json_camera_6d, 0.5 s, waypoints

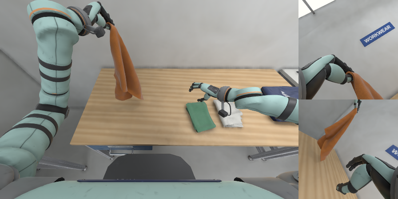R 229 -23 545, -26 29 92, -58 -81 9, 50, tips 13 8 104, 18 70 105, 3 70 105. L -142 -272 401, 33 -7 94, 1 100 7, 0, tips 13 -31 106, 19 -43 106, 4 -41 106. Base. Head 0 53. Camera 1524, 0 -60 -80
{"right": {"position": [0.229, -0.023, 0.545], "rotation": [-0.769, 0.517, -0.376, -0.585, -0.806, 0.088], "gripper": 0.050, "thumb": [0.013, 0.008, 0.104], "index": [0.018, 0.070, 0.105], "middle": [0.003, 0.070, 0.105]}, "left": {"position": [-0.142, -0.272, 0.401], "rotation": [0.945, 0.012, -0.328, 0.011, 0.998, 0.069], "gripper": 0.000, "thumb": [0.013, -0.031, 0.106], "index": [0.019, -0.043, 0.106], "middle": [0.004, -0.041, 0.106]}, "base": [0.000, 0.000, 0.000], "head": [0.000, 0.920]}

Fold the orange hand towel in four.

{"right": {"position": [0.230, -0.025, 0.543], "rotation": [-0.769, 0.513, -0.381, -0.585, -0.806, 0.094], "gripper": 0.050, "thumb": [0.013, 0.008, 0.104], "index": [0.018, 0.070, 0.105], "middle": [0.003, 0.070, 0.105]}, "left": {"position": [-0.142, -0.275, 0.399], "rotation": [0.945, 0.012, -0.328, 0.011, 0.998, 0.069], "gripper": 0.000, "thumb": [0.014, -0.050, 0.099], "index": [0.016, -0.029, 0.100], "middle": [0.004, -0.035, 0.103]}, "base": [0.000, 0.000, 0.000], "head": [0.000, 0.920]}
